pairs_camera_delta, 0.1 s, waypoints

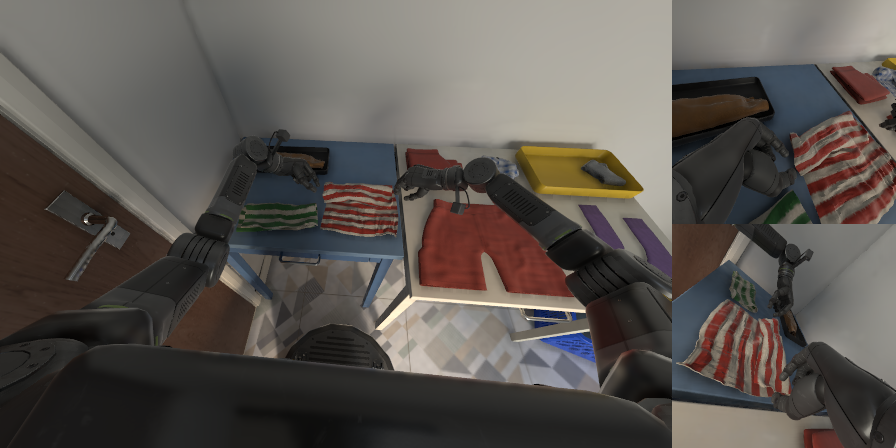R 210 -92 708, -23 33 92, -87 -50 -4, 9, tips 15 30 124, 15 64 125, 7 44 74, -10 41 66, -21 39 59. L -69 -126 737, 63 69 35, -24 60 -76, 10, tips 15 -29 124, 15 -64 125, 7 -44 75, -10 -40 66, -21 -39 60. Base. Head 5 55. Camera 1373, 0 -54 -84

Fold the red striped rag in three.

R: position x=-10 y=+15 z=-25 rotation rx=-6.9 ry=+7.6 rz=+9.9 grip=+4 thumb thumb_x=+0 thumb_y=-3 thumb_z=+0 index index_x=-1 index_y=+3 index_z=+0 middle middle_x=+0 middle_y=+0 middle_z=+0 ring ring_x=+0 ring_y=+0 ring_z=+0 little little_x=+0 little_y=+0 little_z=+0 | L: position x=+10 y=+25 z=-33 rotation rx=+7.8 ry=-5.0 rz=+7.8 grip=+4 thumb thumb_x=+0 thumb_y=+3 thumb_z=+0 index index_x=+0 index_y=-3 index_z=+0 middle middle_x=+0 middle_y=+0 middle_z=-1 ring ring_x=+0 ring_y=+0 ring_z=+0 little little_x=+0 little_y=-1 little_z=-1 | base forward=+1 left=+0 turn_left=+0.0 | head pan=-0.1 tilt=-0.3
